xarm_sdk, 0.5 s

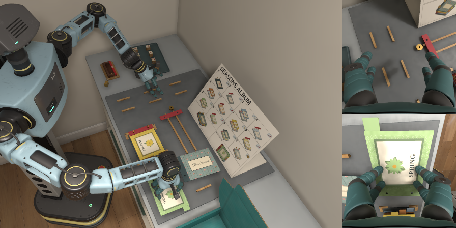R 601 -205 51, 0 0 -100, -87 -50 0, 64, tips 19 -40 131, 19 41 131, -19 41 131, -19 -40 131. L 483 308 110, 56 9 -82, 17 -99 0, 109, tips 19 62 131, 19 -63 131, -19 -62 131, -19 62 131. Base. Camera 630 -654 1132, -5 61 -79, 99 12 4
right.set_servo_cartesian([601.0, -205.4, 51.1, 179.9, -0.2, -60.3])
right.set_gripper_position(490)
right.move_thumb(18.6, -39.7, 131.1)
right.move_index(18.6, 40.9, 131.3)
right.move_middle(-18.6, 40.9, 131.3)
right.move_ring(-18.6, -39.6, 131.2)
left.set_servo_cartesian([483.2, 307.7, 110.4, 179.7, -34.9, 10.0])
left.set_gripper_position(831)
left.move_thumb(18.8, 62.4, 131.1)
left.move_index(18.6, -63.0, 130.9)
left.move_middle(-18.6, -62.4, 131.2)
left.move_ring(-18.6, 62.3, 131.3)
base.move(0.0, 0.0, 0.0)

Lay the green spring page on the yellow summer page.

right.set_servo_cartesian([600.7, -205.4, 67.1, 179.9, -0.1, -60.3])
right.set_gripper_position(376)
right.move_thumb(18.6, -20.8, 128.2)
right.move_index(18.6, 11.9, 126.3)
right.move_middle(-18.6, 11.9, 126.3)
right.move_ring(-18.6, -11.8, 126.2)
left.set_servo_cartesian([483.0, 307.7, 110.6, 179.7, -34.9, 10.0])
left.move_thumb(18.7, 63.0, 130.9)
left.move_index(18.6, -62.9, 131.0)
left.move_middle(-18.6, -62.2, 131.2)
left.move_ring(-18.6, 62.1, 131.2)
